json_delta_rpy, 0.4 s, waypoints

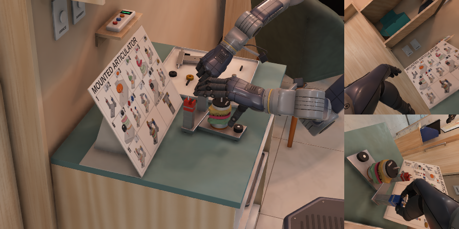R 593 15 113, 48 -17 -86, 32 95 -1, 8, tips 15 30 124, 15 61 125, 7 45 63, -10 43 56, -22 42 51. L 532 386 278, 65 -18 -74, -71 19 -68, 96, tips 15 12 123, 21 -106 124, 4 -106 125, -13 -107 122, -28 -104 102. Base. Camera 493 1594 1054, 10 -82 -56, -99 -14 3

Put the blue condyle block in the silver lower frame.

{"right": {"position": {"x": -0.4, "y": -0.3, "z": -0.8}, "rotation": {"roll": 0.0, "pitch": 0.0, "yaw": -0.5}, "grip": 0.07, "thumb": {"thumb_x": 0.0, "thumb_y": -1.4, "thumb_z": 0.0}, "index": {"index_x": 0.0, "index_y": 0.2, "index_z": 0.1}, "middle": {"middle_x": -0.1, "middle_y": -0.5, "middle_z": 0.2}, "ring": {"ring_x": -0.1, "ring_y": 0.2, "ring_z": -0.1}, "little": {"little_x": 0.4, "little_y": 0.0, "little_z": -0.1}}, "left": {"position": {"x": -0.3, "y": -0.2, "z": 0.2}}}
